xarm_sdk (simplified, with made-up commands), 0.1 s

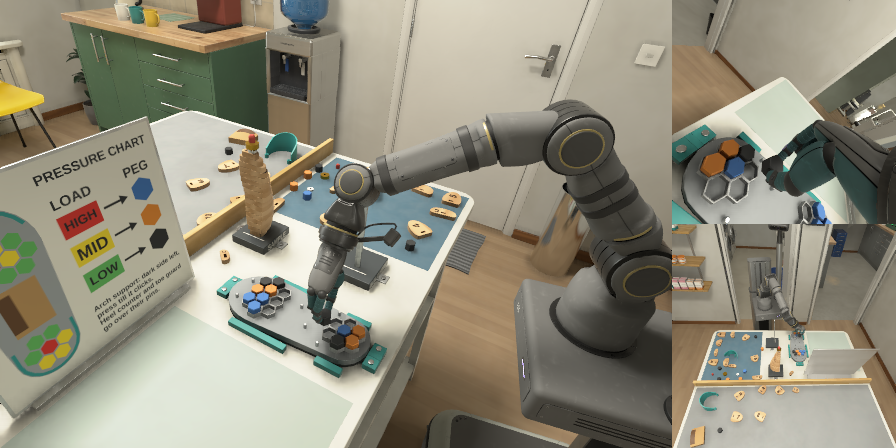R 530 192 79, 0 0 -100, 24 97 0, 8, tips 13 25 104, 13 54 105, 5 38 52. Base. Camera 405 650 596, 20 -79 -58, -95 -29 7
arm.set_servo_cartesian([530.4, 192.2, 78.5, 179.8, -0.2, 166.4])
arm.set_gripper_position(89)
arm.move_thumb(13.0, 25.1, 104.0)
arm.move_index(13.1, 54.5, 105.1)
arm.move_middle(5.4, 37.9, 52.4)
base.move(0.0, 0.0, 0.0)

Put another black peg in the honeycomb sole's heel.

arm.set_servo_cartesian([517.4, 191.5, 62.1, 179.9, -0.2, 167.4])
arm.set_gripper_position(0)
arm.move_thumb(13.8, 34.2, 101.6)
arm.move_index(14.7, 46.4, 102.3)
arm.move_middle(5.4, 37.9, 52.3)
base.move(0.0, 0.1, 0.0)
